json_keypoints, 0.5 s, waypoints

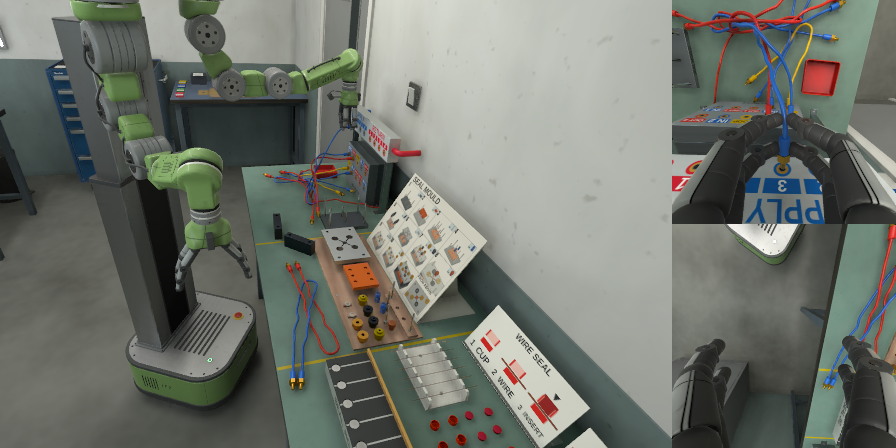R 406 -419 187, 0 0 -100, 82 57 0, 126, tips 18 -74 147, 18 74 147, -18 74 147, -18 -74 147. L 500 533 266, 1 0 -100, -49 87 0, 2, tips 19 9 148, 18 -8 148, -18 -11 146, -18 12 146. Base. Camera 801 -1021 756, -17 83 -52, 97 24 6
{"right": {"points": [406.0, -419.0, 307.2, 345.9, -460.9, 187.3, 465.9, -377.5, 187.0], "thumb": [18.4, -73.8, 146.7], "index": [18.4, 73.7, 146.7], "middle": [-18.4, 73.7, 146.7], "ring": [-18.4, -73.6, 146.7]}, "left": {"points": [499.2, 532.8, 385.9, 494.5, 542.5, 265.9, 505.3, 523.5, 265.9], "thumb": [18.7, 9.3, 147.6], "index": [18.4, -8.5, 147.7], "middle": [-18.4, -10.6, 145.7], "ring": [-18.4, 12.0, 145.7]}, "base": [0.0, 0.0, 0.000]}

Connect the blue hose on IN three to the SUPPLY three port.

{"right": {"points": [406.1, -419.0, 307.1, 346.0, -460.9, 187.2, 466.0, -377.5, 187.0]}, "left": {"points": [516.7, 541.5, 378.3, 513.5, 551.2, 258.3, 523.3, 533.8, 258.3], "thumb": [18.7, -22.1, 127.8], "index": [18.4, 34.5, 116.7], "middle": [-18.4, 26.8, 120.2], "ring": [-18.4, -25.4, 121.0]}}
